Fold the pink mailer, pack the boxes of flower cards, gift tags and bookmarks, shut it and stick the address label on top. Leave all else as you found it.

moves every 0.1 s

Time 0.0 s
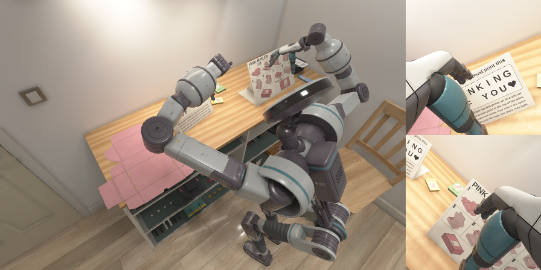C549 R617676543500600500422500562119t521486652i530630654m506630655e718697502 L496687496500600500579500438119t522514652i530370654m506370654e455649382

hold
R500497500 L500497500e499507503
R501491500e493502506 L500491500e498517507
R501484499e489500510 L500484499e498519510
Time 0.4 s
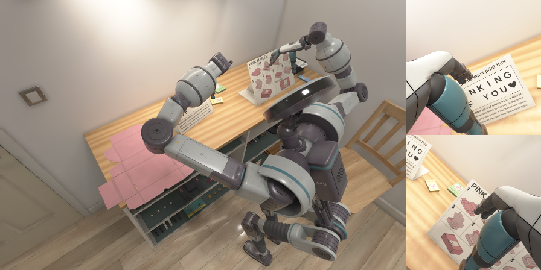C549 R617673543499600500422499562119t521486652i530630654m506630655e717698503 L496684495500600500579500438119t522514652i530370654m506370654e454652384

R500477500e488492511 L500477500e500514511
R500472500500500500500e489485511 L501473500500500501500e503510512
R500469500e489482511 L501469500e505505512
R500472499e491482509 L500473500e505501510
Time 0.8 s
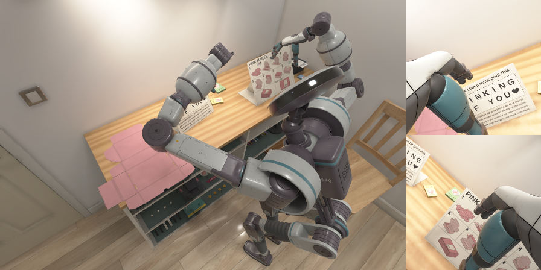C549 R617662543499600501422499562119t521486652i530630654m506630655e712693508 L496672495499600500579501438119t522514652i530370654m506370654e455656388

R500477500e494483506 L500478500e504498507
R500481500e496485504 L500483500e504497506
R500484500e496487503 L500484500e504498505
R500481500501500500500e495486504 L500482500e505499506
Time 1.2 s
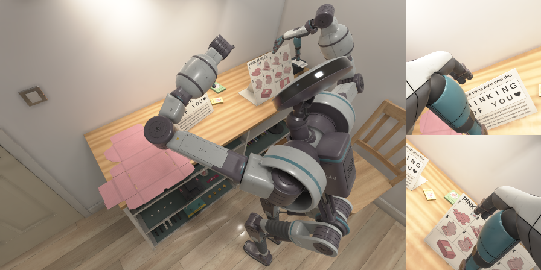C549 R617654543499600500422499562119t521486652i530630654m506630655e710686510 L496665495499600500579501438119t522514652i530370654m506370654e457655391

R500482500e495486504 L500482500e506500507
R500483500e494487504 L500485500e506504508
R499487501500500499500e493490504 L499489501e507508508
Re493495503 L499495501499500499500e508512508
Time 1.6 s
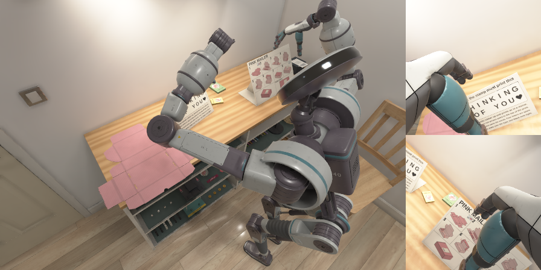C549 R617647543500600501422499562119t521486652i530630654m506630655e707681512 L496658496499600500579501438119t522514652i530370654m506370654e459656394

Le506511507
R500501500499500500500
hold
hold
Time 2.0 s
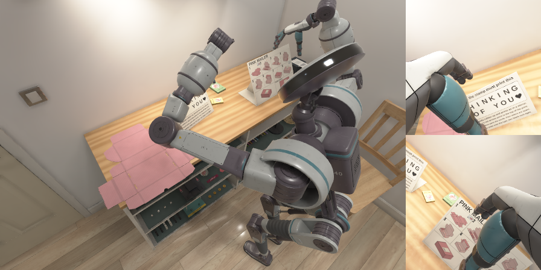C549 R617648543500600500422500562119t521486652i530630654m506630655e707681512 L496659496500600499579499438119t522514652i530370654m506370654e461660395

hold
R500500500
B499503499
B498506498
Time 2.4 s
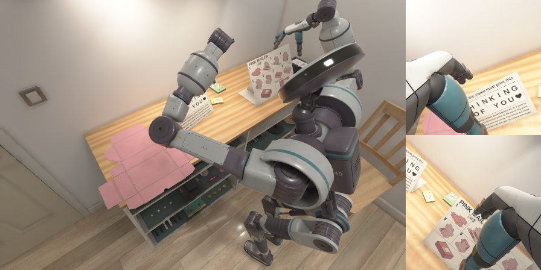C549 R617648543500600500422500562119t521486652i530630654m506630655e707681512 L496659496500600499578499438119t522514652i530370654m506370654e461659395

B497509497
B497511497
B496514496
B495516496
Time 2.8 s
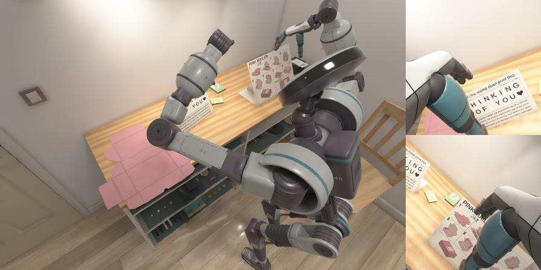C549 R617648538500600500422500563119t521486652i530630654m506630655e706681506 L496659492500600499578499437119t522514652i530370654m506370654e459659392

B494519495
B493521494
B492523493
B492525492
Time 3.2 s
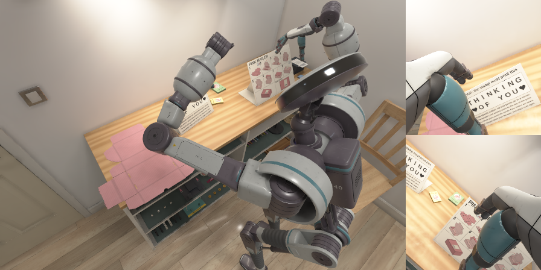C549 R617648529500600500423500564119t521486652i530630654m506630655e705681496 L495659485500600499577499436119t522514652i530370654m506370654e457659387

B492528492
B491530491
B490532491
B489534490
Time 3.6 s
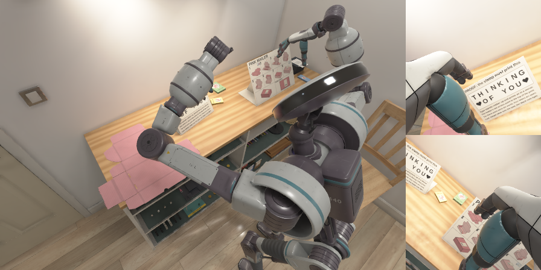C549 R616648516500600500425500566119t521486652i530630654m506630655e704681482 L493659476500600499575499434119t522514652i530370654m506370654e452659379

B489535490
B489536489
B488538489
B488539488
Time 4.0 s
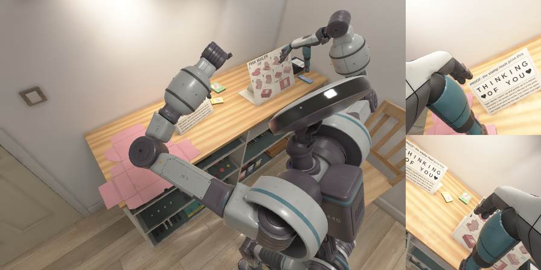C549 R615648501500600500427500569119t521486652i530630654m506630655e702681465 L491659464500600499573499432119t522514652i530370654m506370654e447659369

B488540488
B487541488
B487542488
B487542488
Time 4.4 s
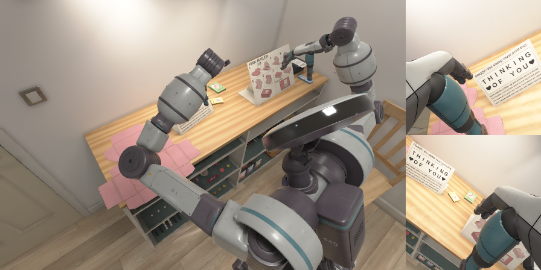C549 R613648484500600500430500571119t521486652i530630654m506630655e699681445 L488659452500600499570499429119t522514652i530370654m506370654e441659358

B487542488
B487542488
B487542488
B487542488
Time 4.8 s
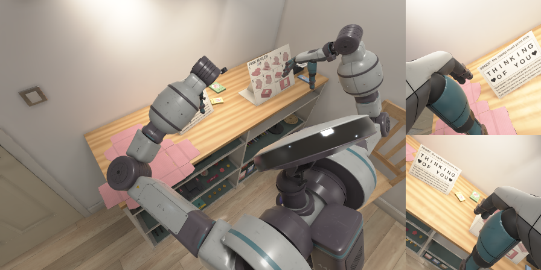C549 R611648467500600500432500574119t521486652i530630654m506630655e695681425 L484659439500600499568499427119t522514652i530370654m506370654e434659347

B487542488
B487541488
B488540488
B488539488
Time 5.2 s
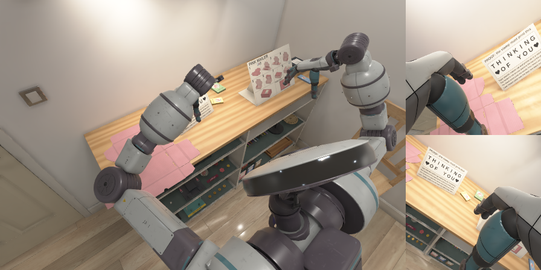C549 R608648450500600500435500576119t521486652i530630654m506630655e690681405 L480659427500600499565499424119t522514652i530370654m506370654e427659337

B488538489
B488537489
L500500500 B489535490
B490534490
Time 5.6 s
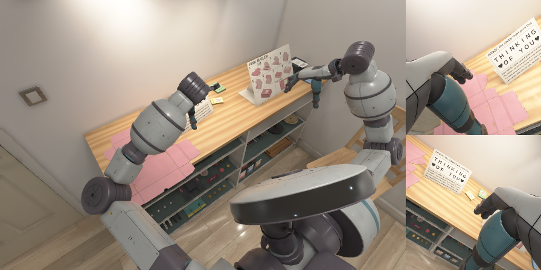C549 R604648436500600500437500578119t521486652i530630654m506630655e686681388 L476659416500600499563499422119t522514652i530370654m506370654e420659328

B490532491
B491530491
B491528492
B492526492
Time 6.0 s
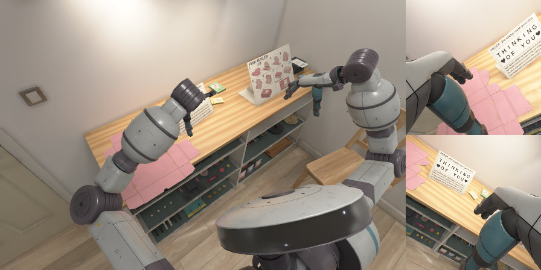C549 R601648424500600500439500579119t521486652i530630654m506630655e681681374 L473659408500600499561499421119t522514652i530370654m506370654e414659320

B493524493
B493521494
B494519495
B495517495
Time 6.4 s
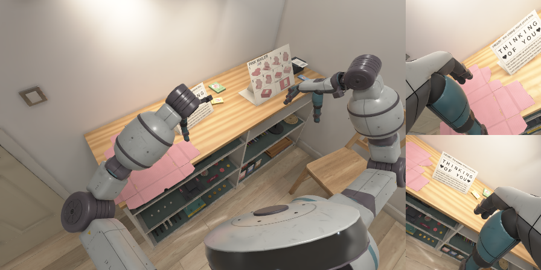C549 R599648416500600500441500580119t521486652i530630654m506630655e678681363 L470659402500600499560499420119t522514652i530370654m506370654e410659315

B496514495
B496511496
B497508498
B498506499
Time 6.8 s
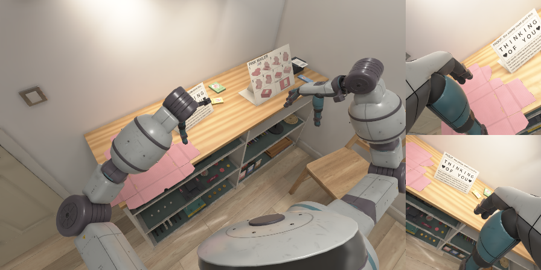C549 R598648411500600500441500581119t521486652i530630654m506630655e676681358 L469659399500600499559499419119t522514652i530370654m506370654e408659312

hold
hold
hold
hold
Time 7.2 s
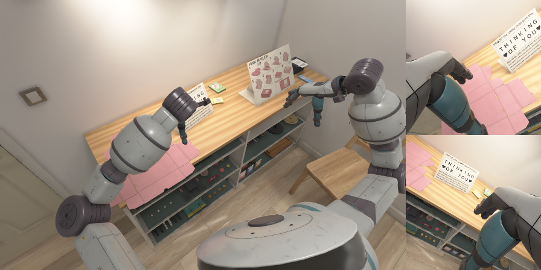C549 R598648411500600500441500581119t521486652i530630654m506630655e676681357 L469659399500600499559499419119t522514652i530370654m506370654e408659312

hold
hold
R496508492504500503500t500501501i500499501m500498500 L501505488501499499500t500499500i500501500m500502500e490494490
R489517488508500506500t500505501i500495501m500495500 L501511480t500495501i500505501m500505500e480485479
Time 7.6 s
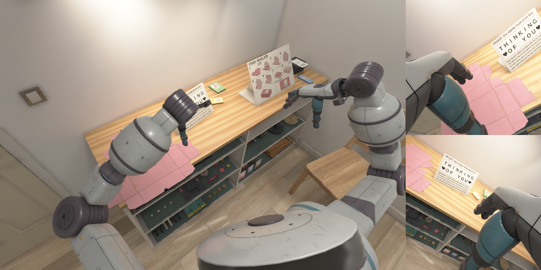C549 R597650410497600504441495581119t521487652i530628654m506629654e676683356 L469661396501600500559500420119t522513652i530372654m506371654e406659310

R472527496512500509500t500508501i500492501m500492500 L491516485502499498500t500492501i500508501m500508500e475480471
R455532509514499511500t500511501i500491500m500490500 L479517497502498497500t500490501i500509501m500510500e475481469
R445538518516499512500t500512501i500495499m500489500 L468522505502497496500t500490500i500510500m500511500e475486467
R442540521517499513500i500497498m500489500 L463527508502497495500t500490500i500510500m500511500e477498468
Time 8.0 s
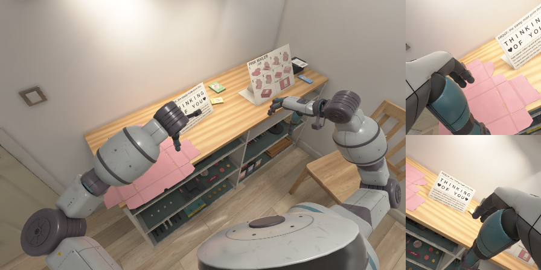C549 R578663415483596524444471577094t521501656i530616655m506616654e674699350 L460669395504600503562500421095t522500653i530385655m506384654e396651298

R442539520517500514500i500496499m500489500 L462527508502498495500t499490500i500510500m500511500e480510470
R442538519517500514500t500501498i500493499m500490500 L463527507503498495500t500489500i500510500m500510500
R442536519517499513500t500504499i500491500m500495500e481543486 L462526506503497496500t500489500i500510500m500511500
R442536519516499513500t500508500i500490500m500495500 L461528506503497496500t500489500i500510500m500511500
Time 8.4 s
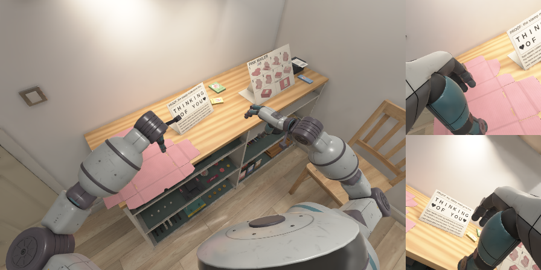C549 R554678423467583544451445567081t522505653i530607655m506606654e669714344 L445679398510599506564498424069t522487653i530398655m506398654e389657287

R441535519513500512500t500510500i500495500m500495500 L461528507503497496500t500498500i500501500m500501500
R440533519509500510500t500504500i500496500m500496500 L462528508503497496500t500490499i500507499m500503499e490527477
R439530519503500507500t500503500e455533521 L462527507504497497500t500501500i500502500m500503500e493527480
R439528519498500505500t500499500i500499500e451526529 L462527506503497497500t500498500i500503500
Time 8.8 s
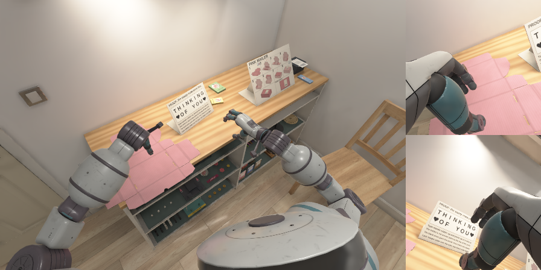C549 R529690431458575551458434562069t522512653i530602655m506601655e654729349 L430691401515598511567498426058t521481653i530403655m506403654e386668278

R440526518494501503500t500505500i500497500m500498500e453514536 L463526506503497496500t500494500i500505500m500502500
R442524517491501501500t500501500i500499500m500499500 L464526506503497496500t500500501i500501500
R444522518487501499500t500501500i500499500 L465525506503497497500t500501500
R443521518484501498500t500501500i500501500m500501500 L466524506503497497500t500502500
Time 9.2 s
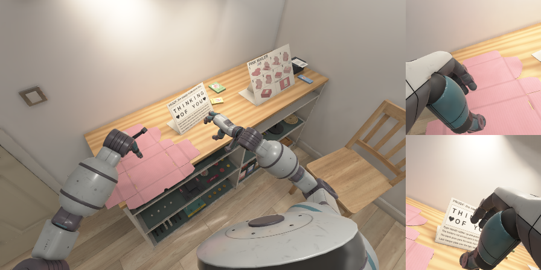C549 R505700438458582540459444572066t522514653i530600655m506600655e633734364 L415701403520597514570496429056t521480653i530404655m506404654e384675271

R441522519482501498500t500501500 L465526506504497497500
R439523519482500498500 L463527506504497496500e497513485
R437523520481500497500 L461527506503497496500
R437524520481501497500 L462527506503497496500
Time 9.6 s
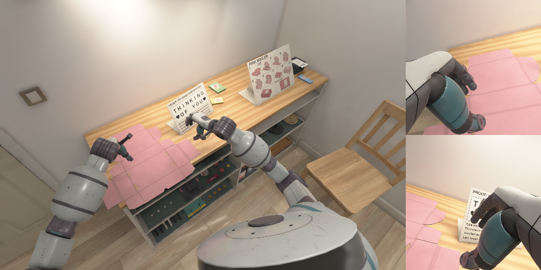C549 R479710445461591517458466584066t522515653i530601655m506601655e604735377 L400712406525595518572495431056t521480653i530404655m506404654e383680266

R437524520481501497500 L463527506504498497500
R438526519481501497500 L464526505504497497500
R440525518482501497500 L467523505503497497500
R442526517482501497500 L472520504502498497500
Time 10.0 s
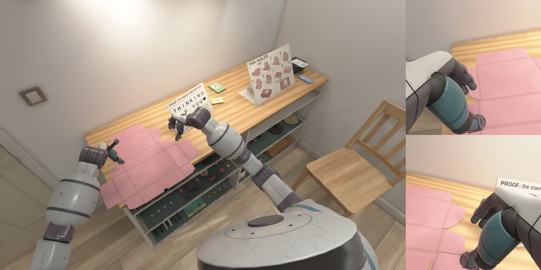C549 R454721451465593491458493590066t522515653i530601655m506601655e574731383 L386723409529593523574494433056t521480653i530404655m506404654e383686263

R451522515485501498500 L477516504502498498500e501505498
R463516511489501499500 L482513503502498499500e501503497
R479510507494501499500 L489509501
L496503500501499500500
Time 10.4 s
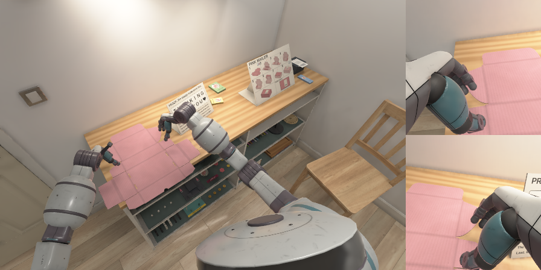C549 R440727454467592478458507591066t522515653i530601655m506601655e556725385 L379728410530592525575493435056t521480653i530404655m506404654e384687263

hold
R501500500
hold
hold
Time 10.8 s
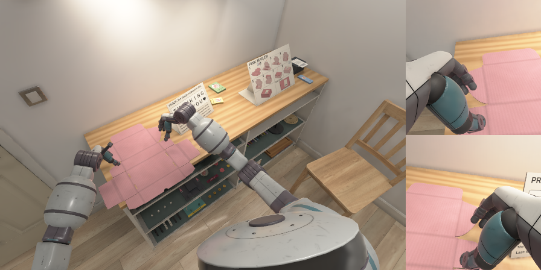C549 R441727454467592478459506591066t522515653i530601655m506601655e556725385 L379727410530592526576494435056t521480653i530404655m506404654e384688263

hold
R500501501
hold
hold
hold
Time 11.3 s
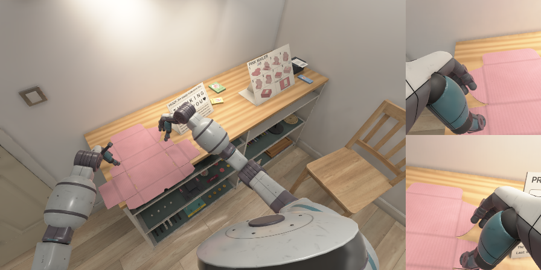C549 R440727454467592478459506591066t522515653i530601655m506601655e556725385 L379727410530592526576494435056t521480653i530404655m506404654e384688263

R498509501 L499509500
R497518501 L498518501
R497523501 L497524501
R498521501 L497522501
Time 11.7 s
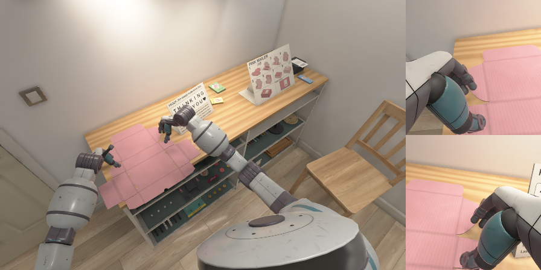C549 R440733454467592478459507591066t522515653i530601655m506601655e556727384 L379733410530592526576494435056t521480653i530404655m506404654e385690263

R499518501 L499519500
R500515500 L500515500
R500513500 L500513500
R500512500 L500512500e500502499
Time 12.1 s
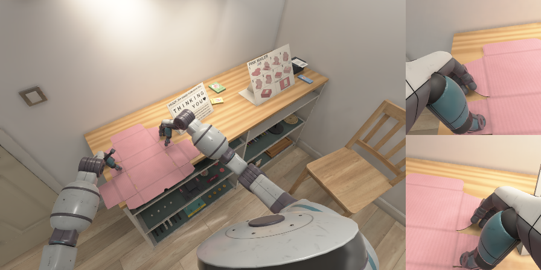C549 R439740454467592478459506591066t522515653i530601655m506601655e557730382 L378739410530592526576494435056t521480653i530404655m506404653e386693263

R500508501 L501509500m500499501
Lm499499502
Lm499499502
Lm499499502
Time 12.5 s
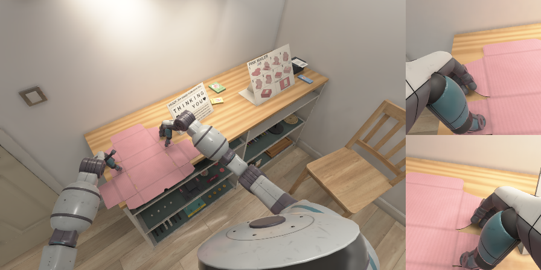C549 R439741454467592479459505591066t522515653i530601655m507601654e557730382 L378740410529592527576495435055t521480653i530404655m506405653e385693262

R500504499m499501501 L501508499
R504503494 L505505494
R509502488 L510502487m499498502
R514502482m498499501e518509496 L515502481
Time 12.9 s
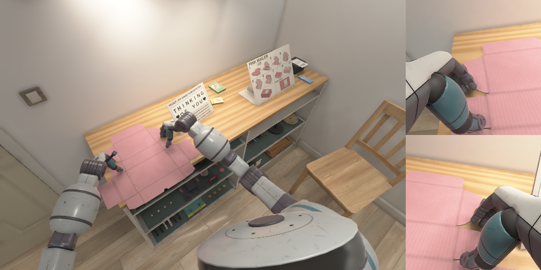C549 R442740451467592480459505591067t522515653i530601655m506603655e559732381 L381739407529592527576495435057t521480653i530404655m506401655e385693260

R516502478 L516503478m498501501
R516503477m499498500 L517503477m499502501
R516503477 L517504477m499503500
R514503479m500497500 L516504480
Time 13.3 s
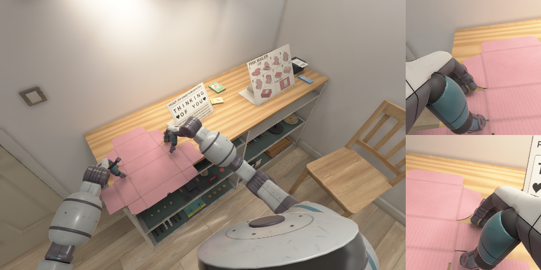C549 R448740442466592480459505591067t522515653i530601655m505603655e567737378 L387739398529592527576495435057t521480653i530404655m505401655e383694251

R512502483m500497500 L512502484m499504500e497498487
R506493491 L505493492499500497500m500504500e497493494
R500484496499499499500 L498483498499497496500t500498500i500502500m500502499e497490499
R497480490501498497500 L491477498501491491500t500499500i500501500m501503499
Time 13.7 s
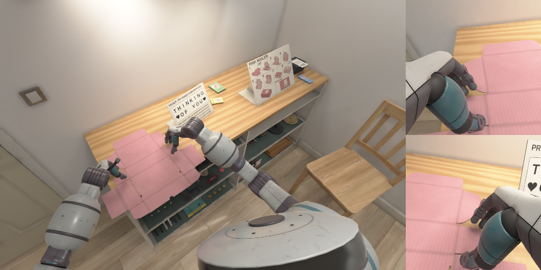C549 R450736439467592480458505591065t522515653i530601655m505600655e570737377 L389734395531591527578492437054t521479653i530405655m505405655e382693248

R498486478504496494500m500501500 L487480492502484485500t500493499i500504499m501503499
R498490464507494492500 L483484484502478479500t500499500i500502500m501502500
R497491453509493490500 L482486481503475476500t500498500i500502500m500501500
R497493446509492488500 L482491481504473475500t500493499i500505499m500503499e498503478
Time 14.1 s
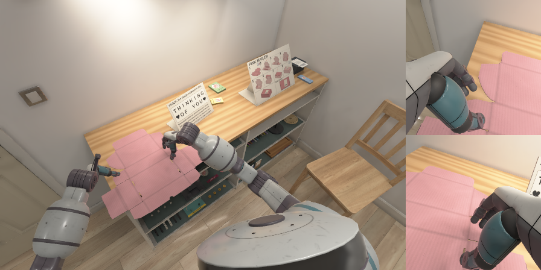C549 R450732423480597488452501588066t522515653i530601655m505601655e569736378 L383727390546578544588469464048t521476653i530408654m506408654e381693242

R497495445509492488500 L484497482504473475500t500499500i500501500m500501500
R497502447509492489500 L486504483503473475500t500501500
R497509450508492489500 L489510485503474477500m500499501
R497513460506494491500e495501498 L491512489502479481500m500499500
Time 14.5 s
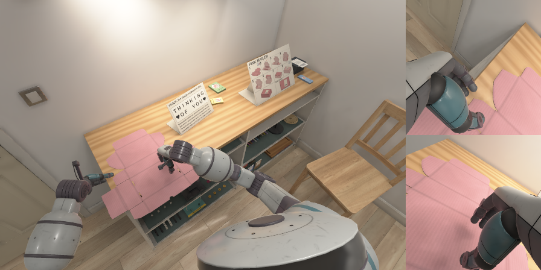C549 R449733402495600499442498582066t522515653i530601655m505601655e567737378 L377728384548558566580440494047t521475653i530409654m506408655e381696233

R497512473504496494500 L494509492502485486500
R499508487 L497505496501492493500
hold
R501501500 L500500501
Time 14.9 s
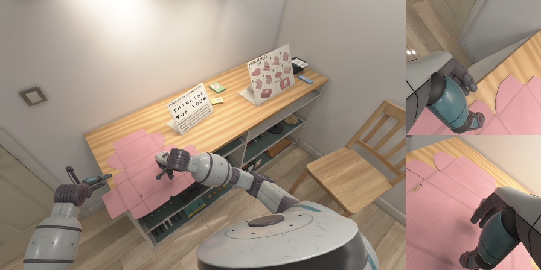C549 R449735397499600502440498580066t522515653i530601655m505601655e566737377 L376730383546553571574433501047t521476653i530408654m506408654e382699230

hold
hold
hold
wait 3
R498509500500499500500 L502501502
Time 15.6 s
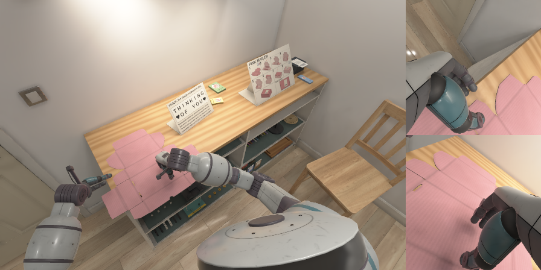C549 R449736397499600501440498580066t522515653i530601655m505601655e566737377 L376730383546553571575433501047t521476653i530408654m506408654e382698230

R497518500 L503503503
R498521500500499500500 L504504504
R499516501 L504504505
R501511500503500502500 L505503505500499500500
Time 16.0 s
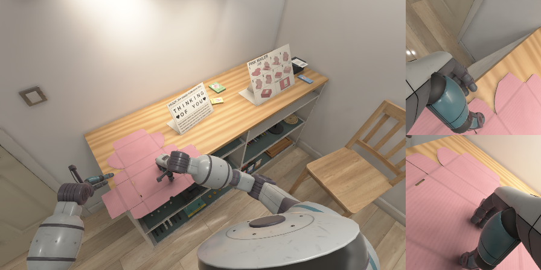C549 R448741397498600502439498579066t522514653i529601655m505601654e568739375 L378731384546553571575433501047t521476653i530408654m506408654e383699232

R501511499505500504500m501501500 L504504504
R501510498508500505500 L503504505
R501510498509500506500 L502504505
R502510497510500507500 L502504505
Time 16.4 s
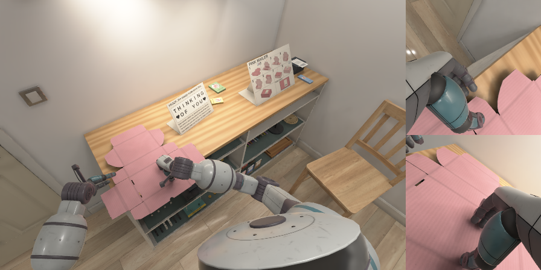C549 R449740397491599511440485579066t521514653i529601655m506601654e572741374 L379732386546553571575433502047t521476653i530408654m506408654e383701233

R502510498510500507500t500501500i501501500 L504503505t500502500i500498500m500498500
R501511499509500506500t500501500e520507494 L511502510t500503500i500497500e500500508
R500511500508500505500 L518500515m500498500
L524497519
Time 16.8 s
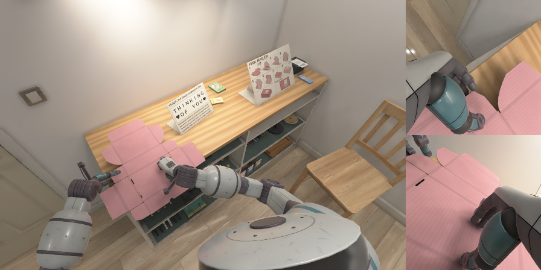C549 R449740396483596522442472577067t521514653i530601654m506602654e578743372 L385732390546553571575433502052t521478653i530406654m506406654e384701237

L528497521501501501500
Rm499500500 L529497521502502503500
L529498520502503504500e504504517
R498512503499500498500 L526498518502503504500e503502514
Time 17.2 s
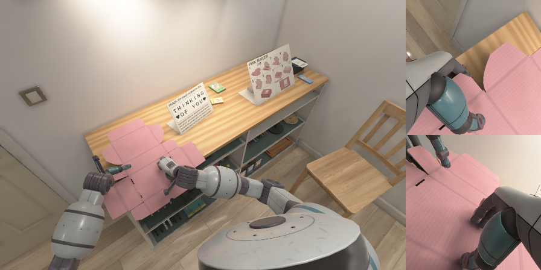C549 R449740396483596522442472577067t521514653i530601654m506602654e579744372 L397730397545553571578437498053t521478653i530405654m506405654e385703244

R497512504496500496500 L521500515502503503500
R497512505493500495500t501501501 L512502509502502502500
R497512505492499494500 L505501504502502502500t500503500i500502500m500498500
R497513504491499492500i501500501m500500501 L503501500503504505500m500497500
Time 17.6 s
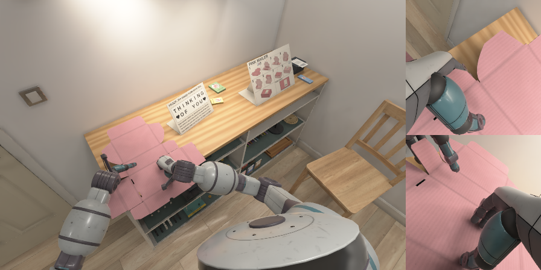C549 R449740397489599513440483578066t522514654i530601654m505601654e575742373 L402731400546553571580440494058t521480653i529398655m506404654e386705247

R497513504491500492500t500502500 L504500498506507509500
R497514503491500492500 L506500496508509512500i501508500
R498514502492500493500 L507500494510511515500t500503501i501506500m500498500
R499513501494500494500m501501501 L508500494510512516500t500506501i501504500m500495500
